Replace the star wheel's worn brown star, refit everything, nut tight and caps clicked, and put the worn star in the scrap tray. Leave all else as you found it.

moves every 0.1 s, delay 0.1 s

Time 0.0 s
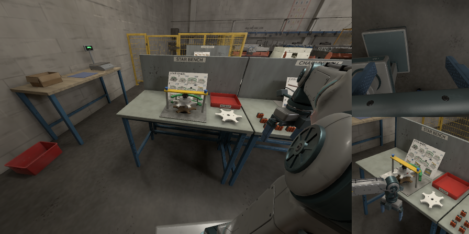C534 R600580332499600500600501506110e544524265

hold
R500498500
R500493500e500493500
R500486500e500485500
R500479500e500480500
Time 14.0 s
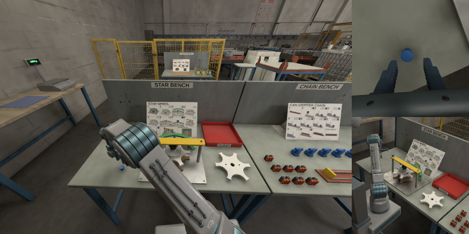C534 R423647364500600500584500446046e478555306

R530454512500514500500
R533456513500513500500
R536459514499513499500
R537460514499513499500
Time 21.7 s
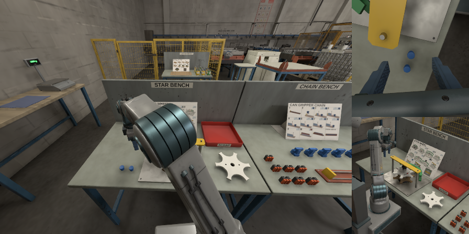C534 R453616366499600500524500403067e500535293

R553485512500509500500
R554489512500509500500
R555495512500509499500
R554500512500509499500
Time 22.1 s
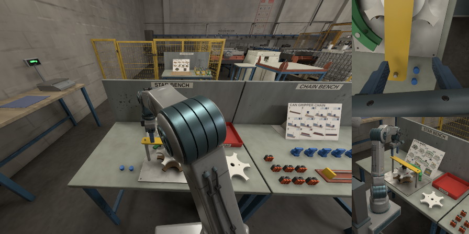C534 R476610370500600500511500401067e510530291

R549510511500508500500
R542520510500508500500
R527530506500506500500
R513534503500504500500
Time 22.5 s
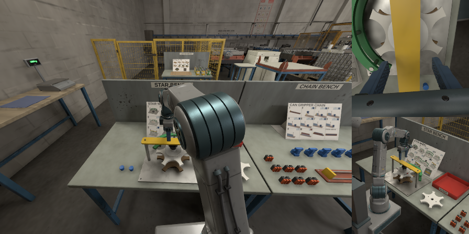C534 R496616375500600500498500400067e514530293

R504527501500503499500
R500516500
R499507500
R500502500
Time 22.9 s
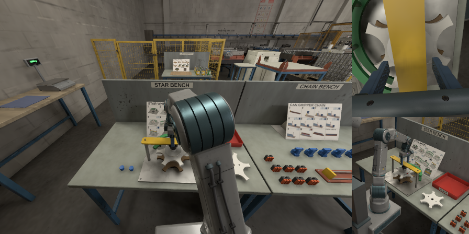C534 R498626375500600500495500400067e512532296

hold
R500499500500500500470
hold
R500500500
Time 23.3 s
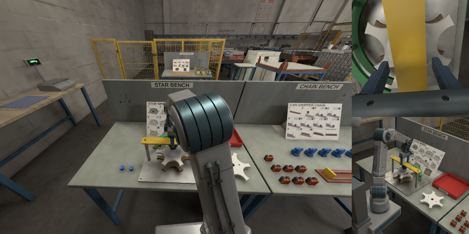C534 R498626375500600500495500400049e512532296

hold
hold
hold
R500491500
R500480500
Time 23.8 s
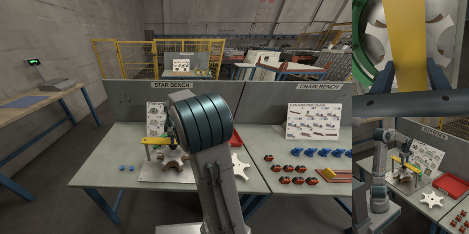C534 R498625375500600500495500400049e512531295

R499468499
R496462498
R485468495
R472480492
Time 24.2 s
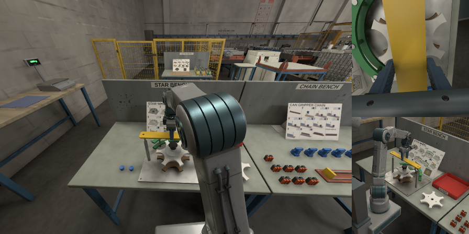C534 R493610374500600500495500400049e515529292

R459494488e487502494
R452505486
R449512485
R450516485
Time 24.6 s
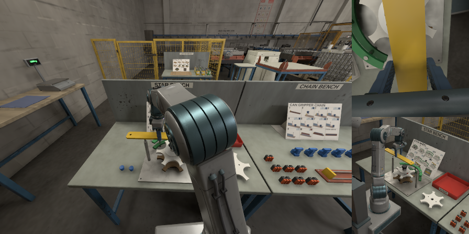C534 R476612369501600500495500400049e508531290

R452518485
R452520485
R452521485
R452522485500500501500
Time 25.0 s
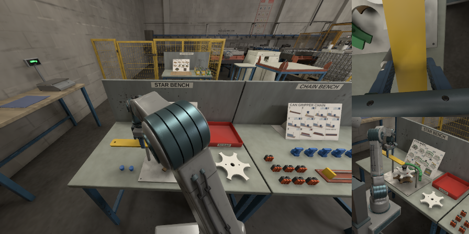C534 R452622362501600500495500400049e498535291

R453522486
R454523486
R454524486
R454525486
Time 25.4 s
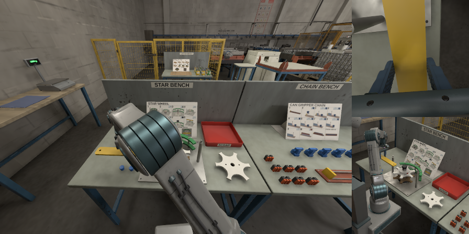C534 R434631357500600500495500400049e486542292

R455526486
R457527487
R458529487
R459531487
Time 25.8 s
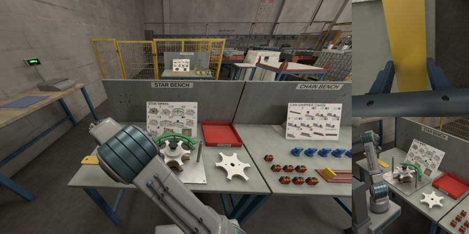C534 R413644350501600500495500400049e473552293

R461535488
R464538489
R470541491
R478542493
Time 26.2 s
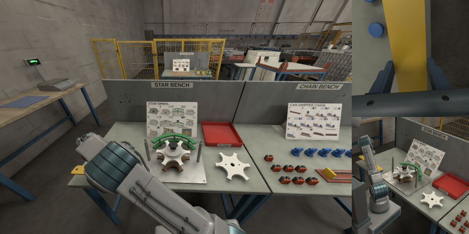C534 R399662346501600500495500400049e462566295

R488535496500500501500
R496526499
R500517500
R501511500
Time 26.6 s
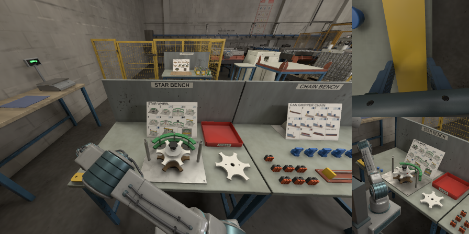C534 R396672345500600500495500400049e458574296

R500505500
hold
hold
R501501500500500500514
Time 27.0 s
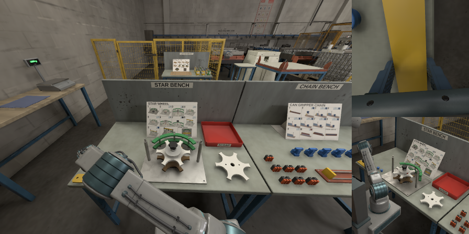C534 R396673345500600500495500400049e457575296

hold
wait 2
R500499500
hold
hold
